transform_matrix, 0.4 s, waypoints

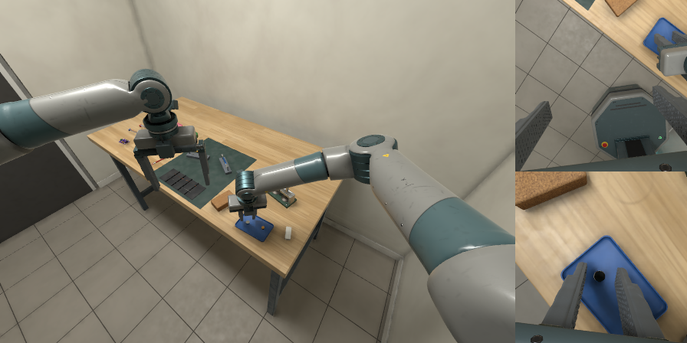R 636 -54 45, 25 0 -97, 0 -100 0, 36. L 583 131 321, 0 0 -100, 0 -100 0, 128. Camera 140 -13 741, 73 -12 -67, -16 -99 0
right matrix: 0.967 -0.002 0.255 0.636 -0.001 -1.000 -0.004 -0.054 0.255 0.003 -0.967 0.045; gripper: 0.036
left matrix: 1.000 0.001 -0.002 0.583 0.001 -1.000 0.000 0.131 -0.002 0.000 -1.000 0.321; gripper: 0.128

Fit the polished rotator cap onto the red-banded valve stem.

right matrix: 0.967 -0.002 0.256 0.635 -0.001 -1.000 -0.004 -0.053 0.256 0.003 -0.967 0.022
left matrix: 1.000 0.001 -0.001 0.583 0.001 -1.000 0.001 0.131 -0.001 -0.001 -1.000 0.321
